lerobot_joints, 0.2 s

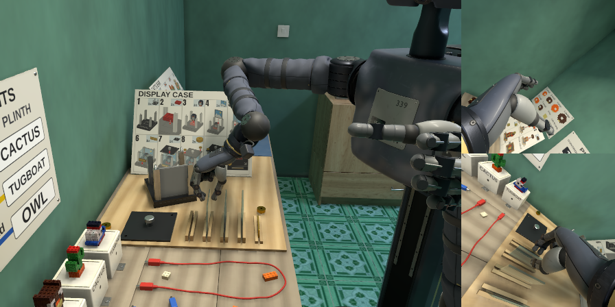R joints 87 48 -104 125 40 -89 109, 492 -197 112, 4 -2 -100, 91 -42 4, 14, tips 15 33 125, 23 62 125, 6 61 125, -10 40 66, -22 39 59. L joints 25 19 16 140 0 -65 95, 516 364 481, 95 -28 14, -25 -95 -22, 96, tips 15 12 123, 21 -106 124, 4 -106 125, -13 -107 122, -28 -104 102. Torso joints 692. Base. Camera 792 610 608, -37 -84 -40, -92 40 3
{"right_j1.pos": 86.6, "right_j2.pos": 47.6, "right_j3.pos": -104.3, "right_j4.pos": 125.1, "right_j5.pos": 40.1, "right_j6.pos": -89.0, "right_j7.pos": 108.6, "right_grip.pos": 15, "right_thumb_x.pos": 14.6, "right_thumb_y.pos": 32.6, "right_thumb_z.pos": 124.5, "right_index_x.pos": 23.3, "right_index_y.pos": 61.9, "right_index_z.pos": 125.3, "right_middle_x.pos": 6.0, "right_middle_y.pos": 61.4, "right_middle_z.pos": 125.1, "right_ring_x.pos": -10.0, "right_ring_y.pos": 39.9, "right_ring_z.pos": 65.9, "right_little_x.pos": -21.8, "right_little_y.pos": 38.6, "right_little_z.pos": 59.5, "left_j1.pos": 25.1, "left_j2.pos": 19.3, "left_j3.pos": 16.1, "left_j4.pos": 139.7, "left_j5.pos": -0.3, "left_j6.pos": -65.3, "left_j7.pos": 95.1, "left_grip.pos": 100, "left_thumb_x.pos": 15.0, "left_thumb_y.pos": 12.0, "left_thumb_z.pos": 123.1, "left_index_x.pos": 21.1, "left_index_y.pos": -105.6, "left_index_z.pos": 124.2, "left_middle_x.pos": 4.0, "left_middle_y.pos": -106.2, "left_middle_z.pos": 125.3, "left_ring_x.pos": -12.6, "left_ring_y.pos": -106.9, "left_ring_z.pos": 121.5, "left_little_x.pos": -28.2, "left_little_y.pos": -104.4, "left_little_z.pos": 102.2, "t1.pos": 691.6, "forward.pos": 0.0, "left.pos": 0.0, "turn_left.pos": 0.0}

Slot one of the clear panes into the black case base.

{"right_j1.pos": 85.4, "right_j2.pos": 47.4, "right_j3.pos": -104.8, "right_j4.pos": 124.6, "right_j5.pos": 38.7, "right_j6.pos": -88.5, "right_j7.pos": 109.1, "right_grip.pos": 6, "right_thumb_x.pos": 14.7, "right_thumb_y.pos": 37.6, "right_thumb_z.pos": 124.5, "right_index_x.pos": 23.3, "right_index_y.pos": 56.9, "right_index_z.pos": 125.3, "right_middle_x.pos": 6.0, "right_middle_y.pos": 56.4, "right_middle_z.pos": 125.1, "right_ring_x.pos": -10.1, "right_ring_y.pos": 39.8, "right_ring_z.pos": 65.9, "right_little_x.pos": -21.4, "right_little_y.pos": 39.0, "right_little_z.pos": 58.8, "left_j1.pos": 25.1, "left_j2.pos": 19.3, "left_j3.pos": 16.1, "left_j4.pos": 139.7, "left_j5.pos": -0.3, "left_j6.pos": -65.3, "left_j7.pos": 95.1, "left_grip.pos": 100, "left_thumb_x.pos": 15.0, "left_thumb_y.pos": 11.9, "left_thumb_z.pos": 123.1, "left_index_x.pos": 21.1, "left_index_y.pos": -105.6, "left_index_z.pos": 124.2, "left_middle_x.pos": 4.0, "left_middle_y.pos": -106.2, "left_middle_z.pos": 125.3, "left_ring_x.pos": -12.6, "left_ring_y.pos": -106.9, "left_ring_z.pos": 121.5, "left_little_x.pos": -28.2, "left_little_y.pos": -104.4, "left_little_z.pos": 102.2, "t1.pos": 691.7, "forward.pos": 0.1, "left.pos": 0.0, "turn_left.pos": 0.0}
